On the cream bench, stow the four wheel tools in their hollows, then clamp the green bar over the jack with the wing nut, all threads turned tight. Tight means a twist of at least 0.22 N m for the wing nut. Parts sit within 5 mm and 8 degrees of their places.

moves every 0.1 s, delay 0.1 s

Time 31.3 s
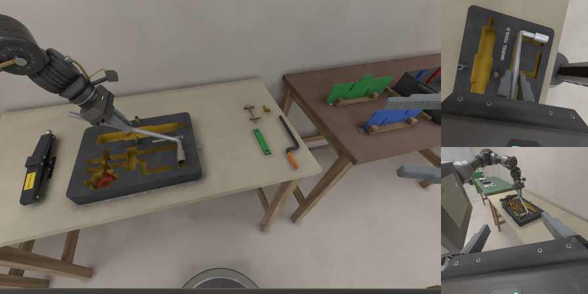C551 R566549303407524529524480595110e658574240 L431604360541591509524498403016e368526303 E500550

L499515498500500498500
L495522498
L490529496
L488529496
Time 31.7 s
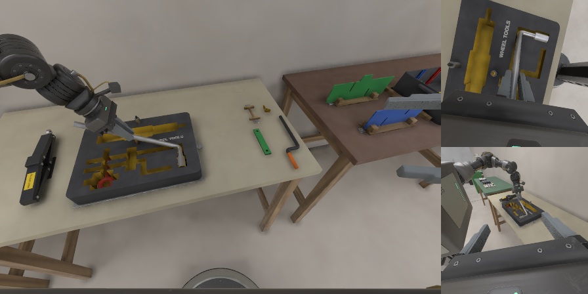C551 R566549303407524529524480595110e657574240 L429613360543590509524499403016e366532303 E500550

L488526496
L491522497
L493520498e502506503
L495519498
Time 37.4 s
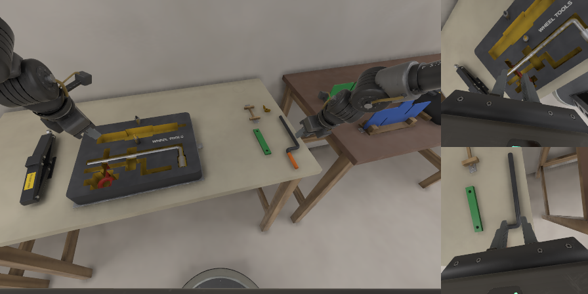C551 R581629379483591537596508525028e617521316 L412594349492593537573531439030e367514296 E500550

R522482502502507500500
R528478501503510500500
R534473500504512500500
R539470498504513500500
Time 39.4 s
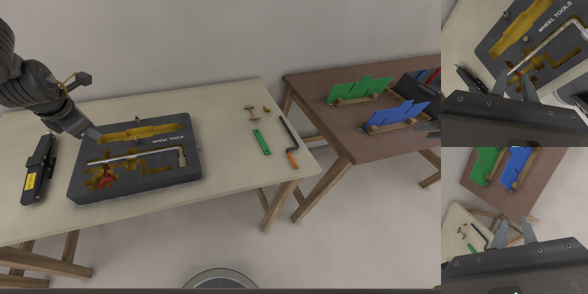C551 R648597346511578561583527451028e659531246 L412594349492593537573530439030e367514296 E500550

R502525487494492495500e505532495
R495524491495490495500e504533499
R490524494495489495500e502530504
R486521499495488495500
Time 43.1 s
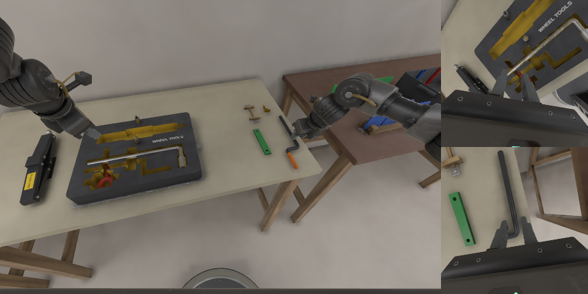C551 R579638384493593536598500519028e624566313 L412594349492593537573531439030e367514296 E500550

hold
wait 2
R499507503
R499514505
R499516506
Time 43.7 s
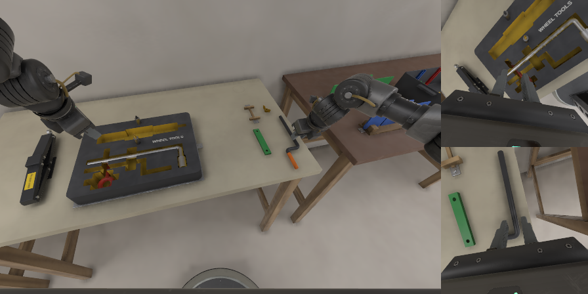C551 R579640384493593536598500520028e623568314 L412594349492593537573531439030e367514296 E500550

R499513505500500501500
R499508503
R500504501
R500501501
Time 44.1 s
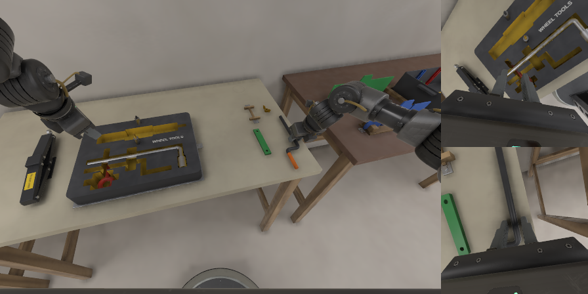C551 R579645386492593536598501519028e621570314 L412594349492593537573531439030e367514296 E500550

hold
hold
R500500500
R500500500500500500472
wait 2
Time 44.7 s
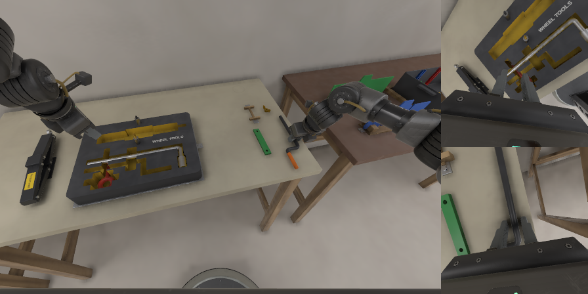C551 R579645386492593536598500519023e621570314 L412594349492593537573531439030e367514296 E500550

hold
hold
hold
R500488500500499500500
R498475499500497500500
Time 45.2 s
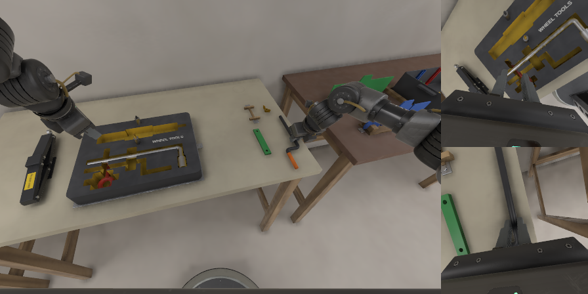C551 R579645386493593536598500520013e621569314 L412594349492593537573531439030e367514296 E500550

R490461496500491500500
R478456490500486500500
R464459485500482500500e496470508
R451468480500480500500e489469512
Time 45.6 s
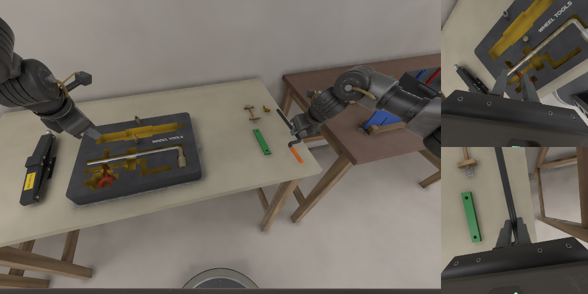C551 R572629384487593535594500534013e621559316 L411594349492593537573531439030e366514296 E500550

R445478478500480500500e483475514
R442485476499480500500e478485515
R441489475499479501500e476491515
R441492475500479501500
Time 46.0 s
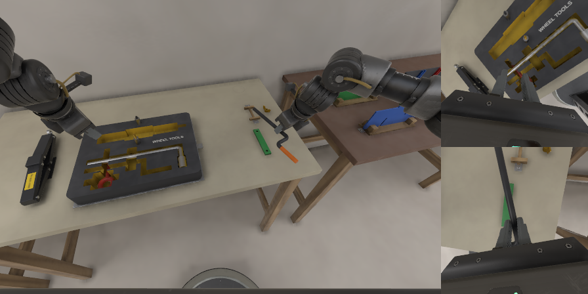C551 R550621375479593529580500560013e613553322 L412595349492593537573531439030e367515296 E500550

R441494474500479501500e470489516
R441493475500480500500e466485517
R442494475499480500500
R442494475499480500500
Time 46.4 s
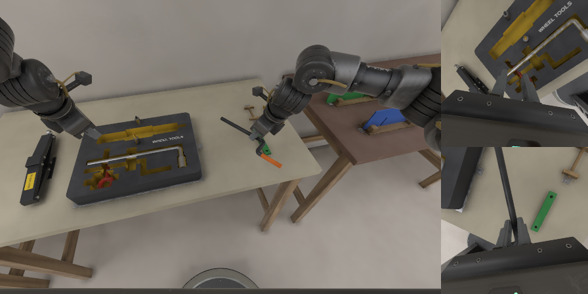C551 R524619364471593521558500581013e599548329 L412594349492593537573531439030e367515296 E500550

R446493476500481501500
R451493478500483501500
R459493482500487501500
R467493486500490500500
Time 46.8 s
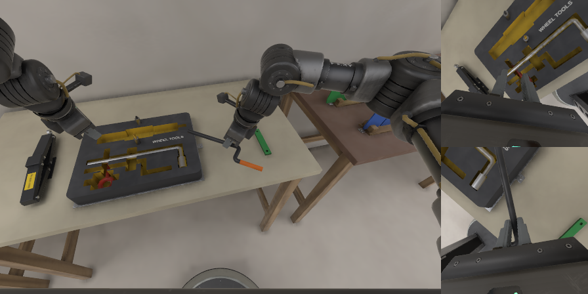C551 R502616355466593512535500594013e583547333 L412595349492593537573531439030e367514296 E500550

R477494490
R485494493
R492496496500500501500
R496497498
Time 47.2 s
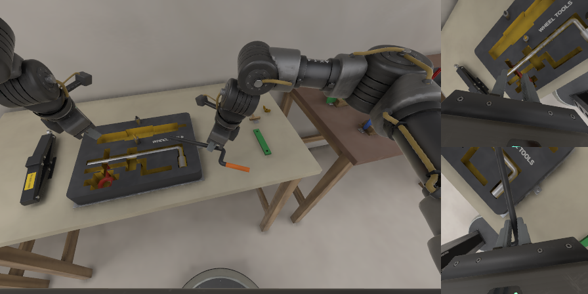C551 R493614351465593510529500596013e577545334 L412595349492593537573530439030e367514296 E500550

R498499499
hold
hold
hold
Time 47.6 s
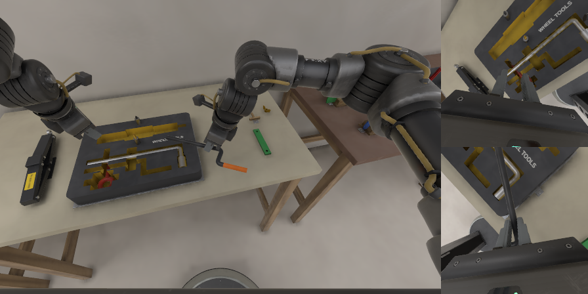C551 R492614351465593510529500596013e576546334 L412594349492593537573531439030e367514296 E500550

B501500503
B504500513
B508500528
L498501500 B511500543
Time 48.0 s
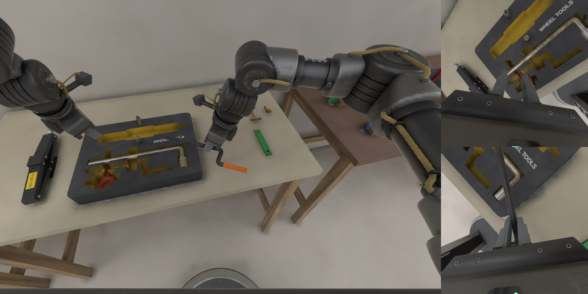C551 R492614351464593510529500596013e574546336 L411594349492593537573531439030e365514295 E500550

R497499500 B514501555
R497499500 L497501499 B517501564
B519501569
R500499499500499500500 L500499499 B520501574
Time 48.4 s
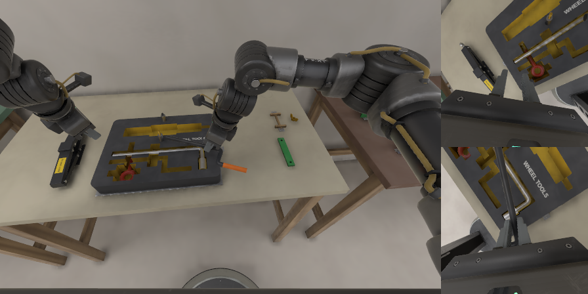C551 R492614351465593510529500596013e573546337 L411595349492593537573530439030e365515293 E500550

B520501575
B520501572
L499500499500499500500 B518501565
B515501556
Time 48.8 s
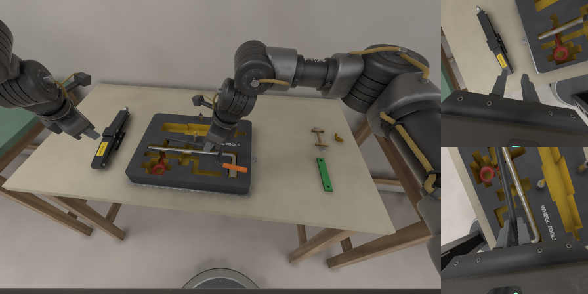C551 R492614350465593510528500596013e573545337 L411595349492593537573530439030e365515293 E500550

B512501544
R502498499 B508500530
L503499500 B504500515
R503499500500501500500 L503499501500501501500
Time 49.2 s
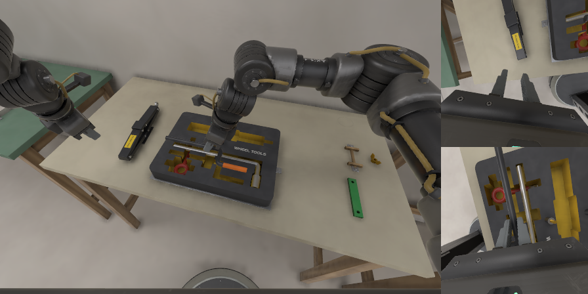C551 R492614351465593510528500596013e576545334 L411595349492593537574530439030e367515295 E500550

R503499499
L501499499500500500500
hold
hold
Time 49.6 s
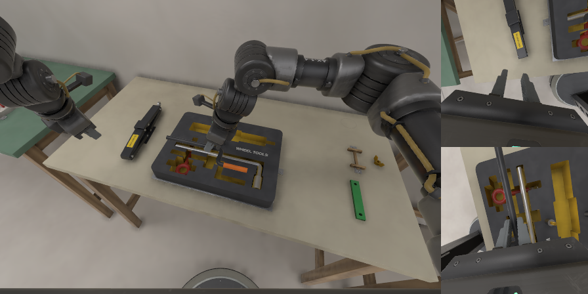C551 R492614351465593510529500596013e576545334 L411594349492593537573531439030e366514296 E500550

hold
hold
R501501500
R501509500
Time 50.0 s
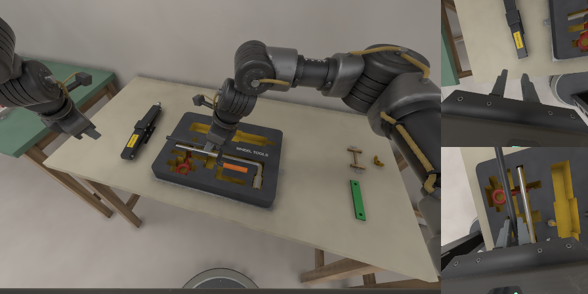C551 R492614351465593510529500596013e576546334 L411595349492593537573531439030e367514296 E500550

R501518501
R502524501500501500500
R502526501
R501521500
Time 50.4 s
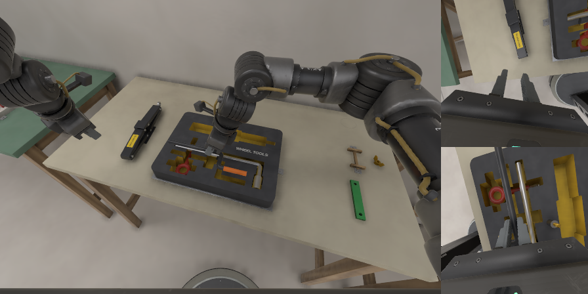C551 R493622351465593510529500596013e576552334 L411595349492593537573531439030e367514296 E500550

R501515500
R500508500
R500504499
hold
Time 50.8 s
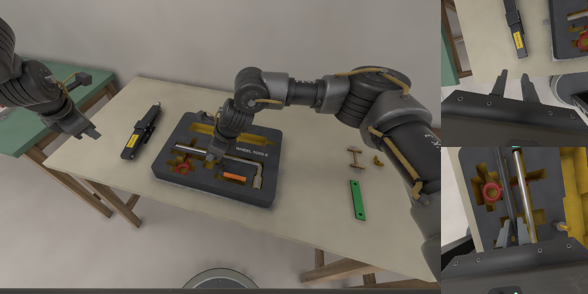C551 R493628351465593511529500596013e576555334 L411595349492593537573531439030e367514296 E500550

R501499500
R501499500
hold
hold
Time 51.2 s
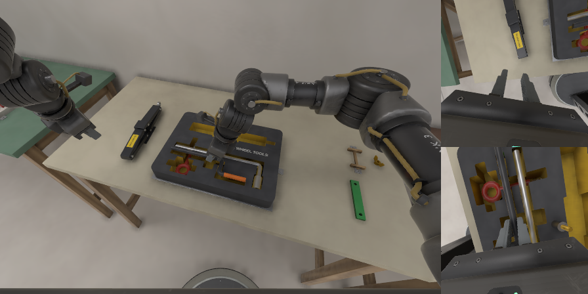C551 R493629351465593511529500596013e576556334 L411595349492593537573531439030e367514296 E500550

R499505500
R498510500501500500500
R499513499
R500511499
R500510500
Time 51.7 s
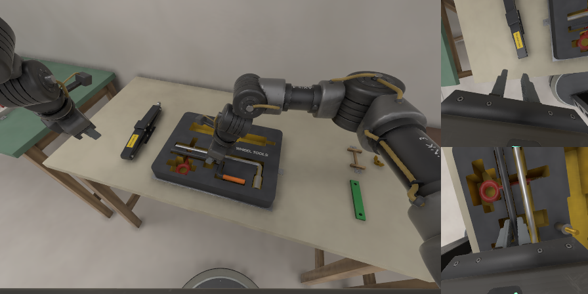C551 R492633351465593511529499596013e576559334 L411595349492593537573531439030e367514296 E500550

R500508500
R500505499
R500503499
hold
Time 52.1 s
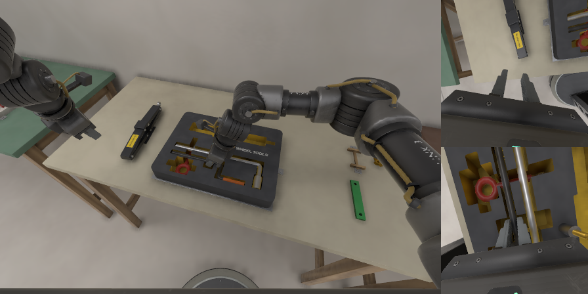C551 R492636351465593511529499596013e575561334 L411595349492593537573531439030e367514296 E500550

hold
R500499500
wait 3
R500500500500500500517 L502506509501497497528
L505514521501494494500
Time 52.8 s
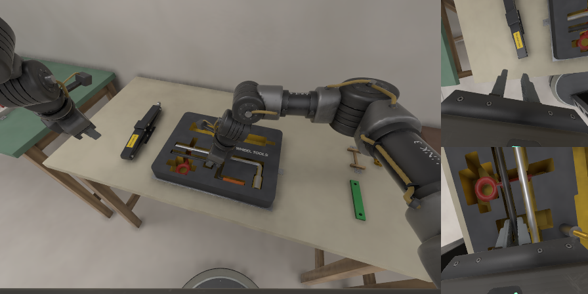C551 R492636352465593511529499596013e575561334 L412595351493593537574530440030e367515296 E500550

L508523534501490490500
R500500500 L510528544501487488500
L511531551500485487500
R501498500 L512532554500484487500e519523528
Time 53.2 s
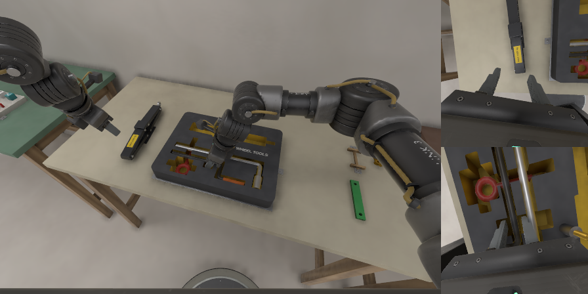C551 R492636351465593511529499596030e575561334 L416607368501593536588517455058e371524305 E500550

R501487500 L511533551500483488500e522523528
R502472500501501500500 L510533548500484490500
R510458500502505499500 L509529539501487492500
R521449500503509497500 L507526530501490494500
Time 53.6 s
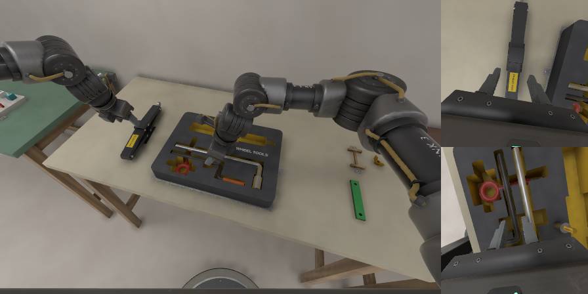C551 R494626351466593514532498595030e577554334 L420620387506593536597503476058e381534316 E500550

R537452500504511496500e525449496 L504519519501494497500
R550460499505511496500e533446491 L503513511
R561470498505511496500e542452485 L502508505
R566478498505512495500e544461482 L502504502
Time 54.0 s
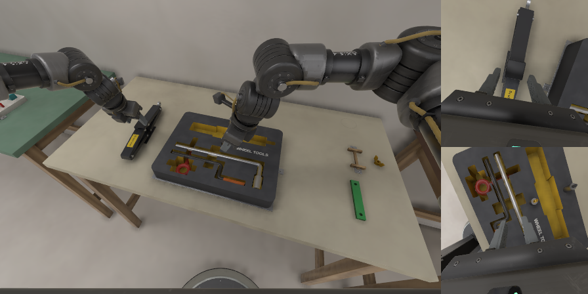C551 R513608351474593525546489588030e591533330 L421627393507593537598500481058e385540320 E500550

R568485498504512495500e543469479 L501502501
R569487499504511494500e545473476
R570491498503511494500e543476473 L500501500
R570492498502512495500e542482471
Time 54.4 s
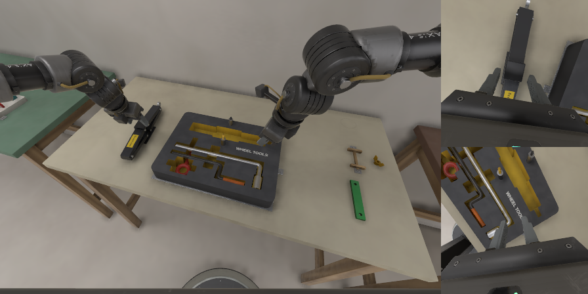C551 R542603350486593534559480578030e609522320 L421628394507593537598500481058e385540320 E500550

R570492497502512495500e543484468
R568492497501511495500e539485466
R566491497501510495500e536491466
R561491497500510496500e534496467
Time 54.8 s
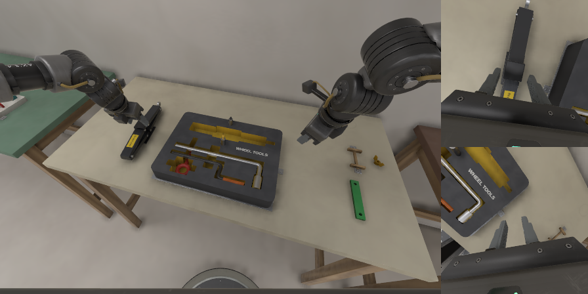C551 R571599349498593538570474567030e627516306 L421627394507593537598500481058e385540320 E500550

R552491497500509497500e525493470
R542491498500506497500e519492474
R530492499500503497500
R519494499499502498500
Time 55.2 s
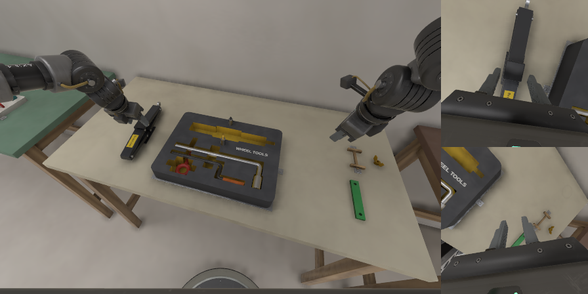C551 R589596348505593538574472560030e636514294 L421627394507593537598500481058e385540320 E500550

R511496500
R506497500500500499500
R503499500
hold
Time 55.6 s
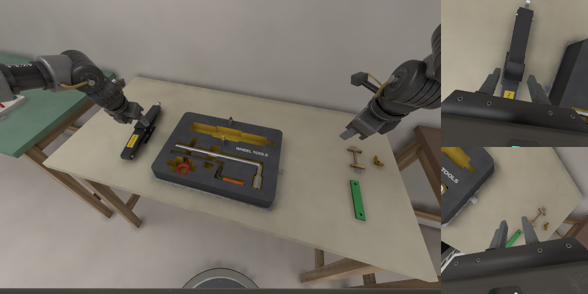C551 R593595348506593537574471560030e638515292 L421628394507593537598500481058e385540320 E500550

hold
hold
L500509503499500499500
L501517507
L501519507
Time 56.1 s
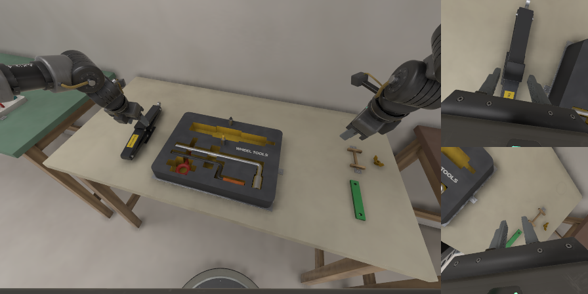C551 R593595348506593537575471560030e638515293 L421630395508593536598500481058e386542322 E500550

L501515506
L501510504
L500505502
hold
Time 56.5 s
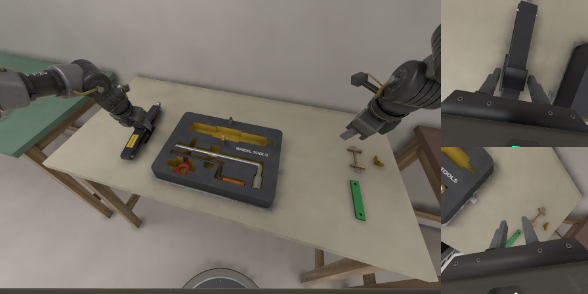C551 R593595348506593537575471560030e638515292 L422636397508593536598499481058e388546323 E500550

L500501500
hold
L500500500
L500499500500500500460
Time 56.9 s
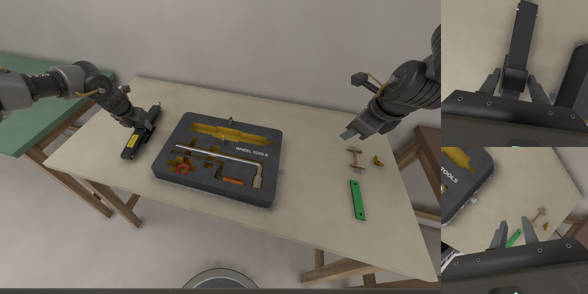C551 R593595348506593537575471560030e638515292 L422636397508593536598499481058e388546323 E500550

L500499500500500500460
L500500500500500500460
L500500500500500500460
L500500500500500500490
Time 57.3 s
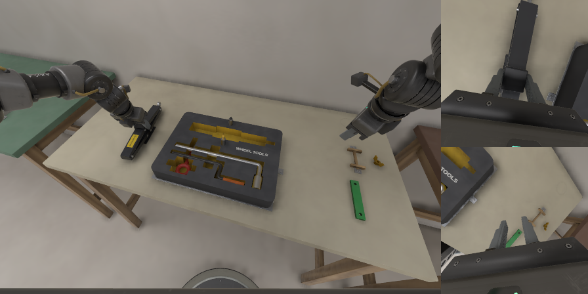C551 R593595348506593537575471560030e638515292 L422636397508593536598499481044e388546323 E500550

L500500500500500500490
L500500500500500500490
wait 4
L500487500500502500500
L503473499500505500500
L514456500501514500500
L529442496502523500500
L544444493502528499500e509468501
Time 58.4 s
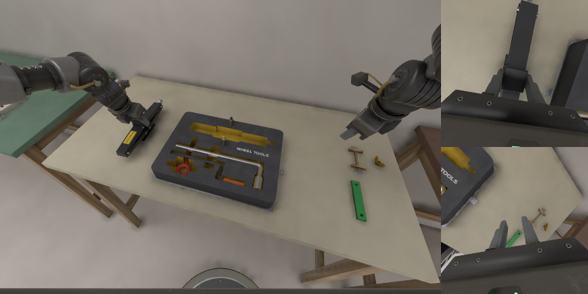C551 R593595347507593537574471560030e639514291 L425627396513593533594499466044e389537321 E500550

L554455492502530499500e518473506
L560469492501531500500e525482510
L560476492501530500500e529484511
L561481491501530499500e533487512
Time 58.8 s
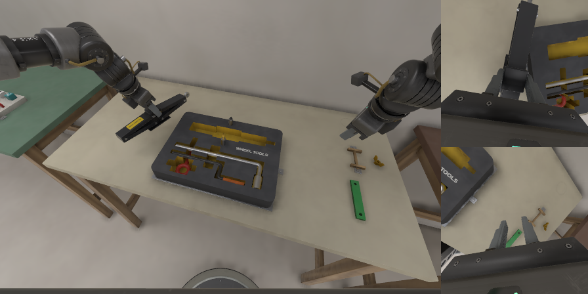C551 R593595348506593537574471560030e638515292 L447612393526593524570499429044e398529325 E500550

L561483490502530499500e537488512
L560486489501529499500e542491512
L560489489501529500500e547495512
L560493489501529500500e552498511
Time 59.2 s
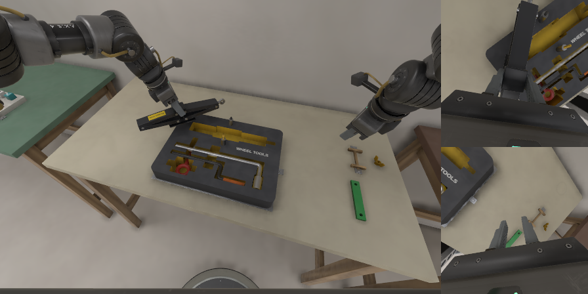C551 R593595348507593537574471560030e638514292 L473608389535593511532499405044e417526331 E500550

L560496489501529499500e555498508
L556500490501527499500e558502505
L553502490501526499500e560507502
L544507491501520500500e552512500
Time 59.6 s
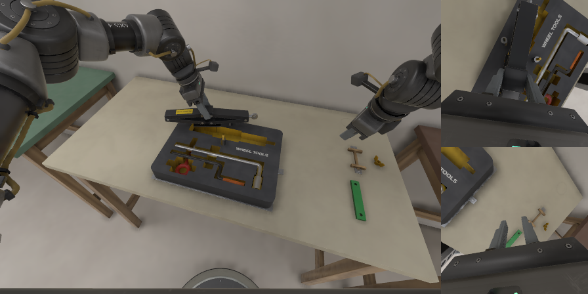C551 R593595348506593537575471560030e638515292 L497610385537593495488499401044e442529333 E500550

L534511493501513500500e539514499
L518513496e522513499
L504511498500501499500e507509499
L498505499e500504500
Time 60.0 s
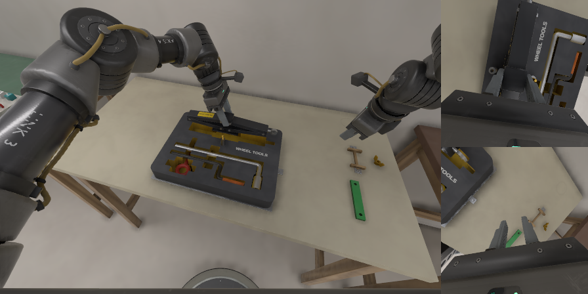C551 R592595348506593537575471560030e637515292 L510617383535593489471500404044e453535333 E500550

L497499498e499501499
L498495499e499499499
L499495498e499498499
Le499498500
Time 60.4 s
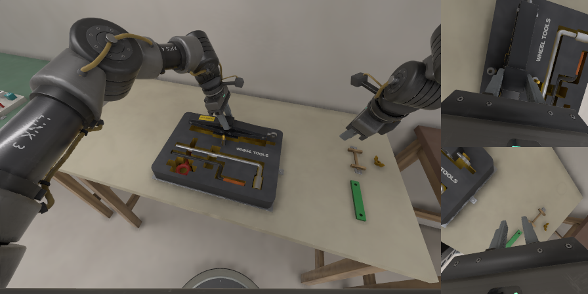C551 R593595348506593537575471560030e638514292 L510619383536593489472500404044e453537333 E500550

Le500497499
L498495499e499497498
Le499497498
L499494499500501500500e500496499
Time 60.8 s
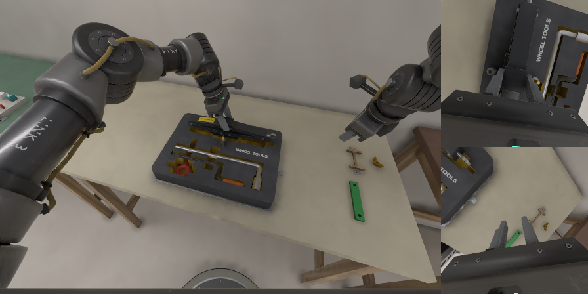C551 R593595348506593537574471560030e638515292 L510620383536593489472500404044e453537333 E500550

Le500494499
L499494498
hold
L498494499
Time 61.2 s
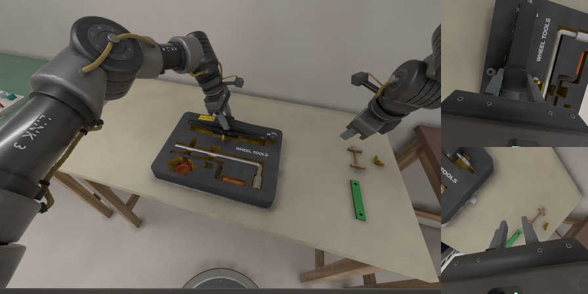C551 R593595348506593537575471560030e638515292 L510619383535593489471499404044e453536333 E500550

L499500498
L499506497500500499500
L499509497
L499508499
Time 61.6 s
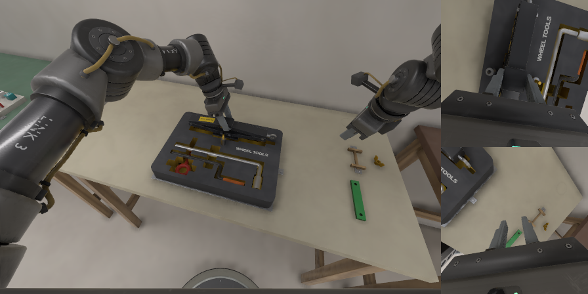C551 R593595348506593537575471560030e638515292 L510623382536593489471500404044e453538333 E500550

L499508499
L499508498
L499507498
L499505498
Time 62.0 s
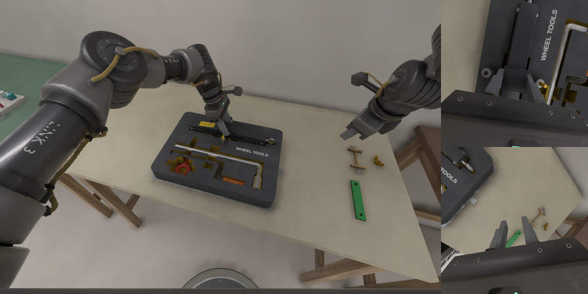C551 R593595348506593537575471560030e638515292 L510629382536593488471499404044e454543333 E500550

L499501499501500499500
L500498499
hold
hold
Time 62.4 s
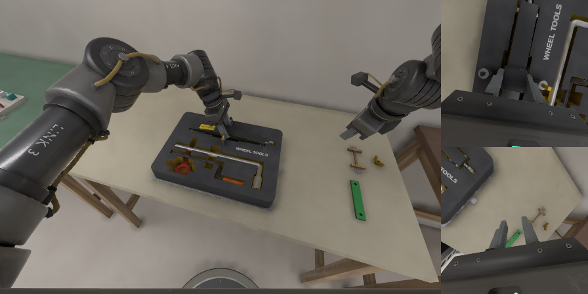C551 R593595348506593537575471560030e638515292 L510631383536593489471500404044e454544334 E500550

hold
L499495499
hold
hold
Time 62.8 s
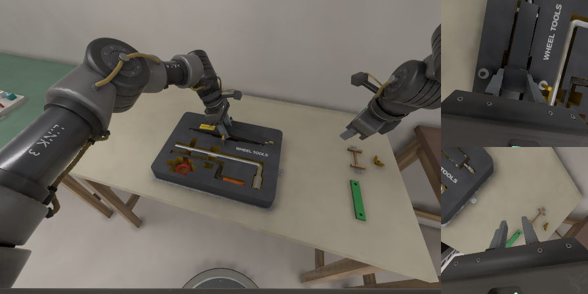C551 R593595348506593537575471560030e638515292 L510631382536593489471500404044e453543334 E500550

hold
L499494499
hold
hold
hold
L499494499
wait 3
R504507492500505501510 L499494499500500500514
R509516486501512503500 L500499498
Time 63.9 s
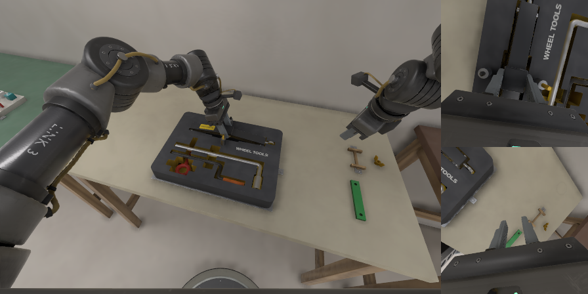C551 R593595348506593537575471560030e638515292 L510631382536593489471500404044e453543334 E500550

R518527483501519506500
R525535484501525508500
R531542484500530510500 L500503501
R534543482500531510500 L501501501
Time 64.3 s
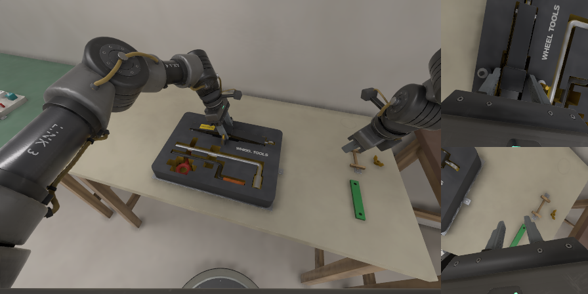C551 R601607341509593536592478533040e645526288 L510630383536593489471500404058e454544334 E500550

R533544475500531510500e522531473 L500489500
R527541468500530510500e521530469 L499473498500498500500
R514534461500524509500e517529471 L492459496499493500500
R501527458500518507500e512523477 L483453494499488500500
